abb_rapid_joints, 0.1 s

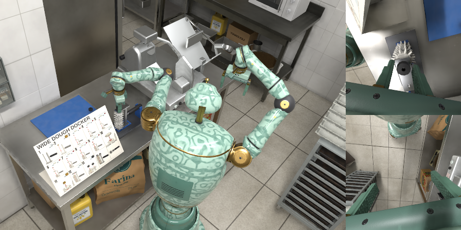R joints 158 23 -92 88 -91 141 -161, 338 -85 458, 0 0 -100, 0 100 0, 110. L joints 107 6 68 138 -68 -122 -152, 166 480 190, 0 0 -100, 73 69 0, 37. Torso joints 268. Base. Camera -979 -215 1498, 67 22 -71, 40 -91 11
T_ROB_R: MoveAbsJ [157.5,22.5,-91.7,87.5,-90.9,141.2,-160.6], vmax, fine, tool0;
T_ROB_R: g_MoveTo 110.0;
T_ROB_L: MoveAbsJ [107.3,6.5,68.0,138.0,-68.1,-122.4,-151.7], vmax, fine, tool0;
T_ROB_L: g_MoveTo 37.1;
Set_torso [268.1];
Set_base [0.0,0.0,0.0];

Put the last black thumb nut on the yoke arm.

T_ROB_L: MoveAbsJ [107.6,6.6,67.3,137.7,-68.6,-122.7,-151.6], vmax, fine, tool0;
